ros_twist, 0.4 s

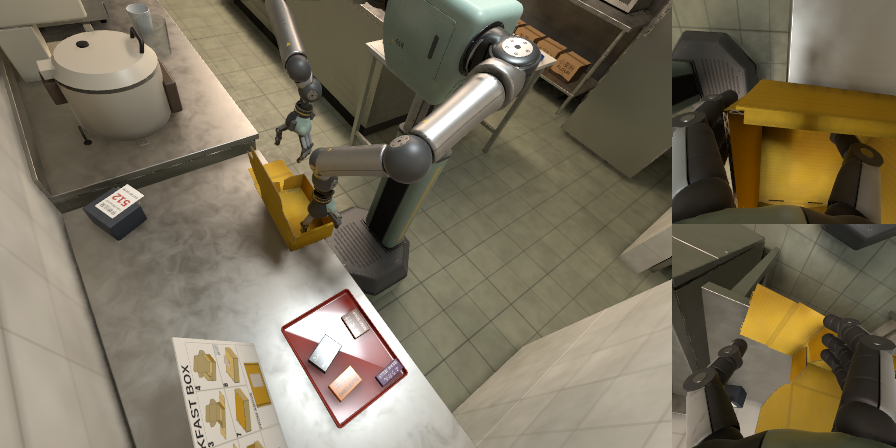R 389 -195 913, 29 2 -96, -47 88 -12, 88, tips 0 -54 145, 23 52 147, 0 52 146, -23 53 147. L 435 96 820, 1 6 -100, 100 -3 0, 102, tips 0 60 146, 23 -59 147, 0 -60 147, -23 -60 147. Base. Camera 869 598 1780, -42 -41 -81, -82 55 15

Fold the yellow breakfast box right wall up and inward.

right_twist: {linear: {x: -0.087, y: -0.049, z: -0.051}, angular: {x: 0.21, y: -0.25, z: -0.65}}
right_gripper: {position: 0.089}
right_thumb: {thumb_x: 0.000, thumb_y: 0.000, thumb_z: 0.000}
right_index: {index_x: 0.000, index_y: 0.000, index_z: 0.000}
right_middle: {middle_x: 0.000, middle_y: 0.000, middle_z: 0.000}
right_ring: {ring_x: 0.000, ring_y: 0.000, ring_z: 0.000}
left_twist: {linear: {x: 0.000, y: 0.000, z: 0.000}, angular: {x: 0.00, y: 0.00, z: 0.00}}
left_gripper: {position: 0.088}
left_thumb: {thumb_x: 0.000, thumb_y: 0.008, thumb_z: 0.000}
left_index: {index_x: 0.000, index_y: 0.000, index_z: 0.000}
left_middle: {middle_x: 0.000, middle_y: 0.000, middle_z: 0.000}
left_ring: {ring_x: 0.000, ring_y: 0.000, ring_z: 0.000}
cmd_vel: {linear: {x: 0.000, y: 0.000}, angular: {z: 0.000}}
